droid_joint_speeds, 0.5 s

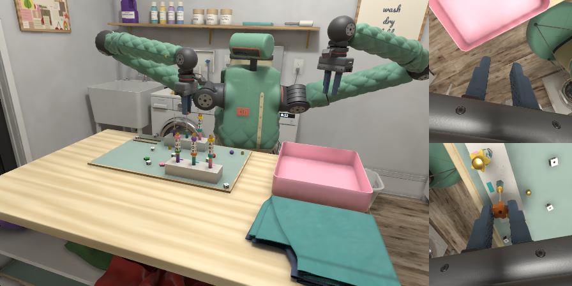R joints -12 117 37 141 124 -83 -6, 434 -297 1031, 0 0 -100, 92 -39 0, 21. L joints 133 58 -97 124 -55 102 12, 519 243 1151, 0 0 -100, -83 -56 0, 27. Torso joints 478. Camera 1542 -135 1322, -93 -3 -36, -5 100 3

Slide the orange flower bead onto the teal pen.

[-0.13, -0.02, -0.14, 0.11, -0.25, 0.17, 0.07, 0.85, 0.00, 0.00, 0.00, 0.00, 0.00, 0.00, 0.00, 0.75, 0.000]
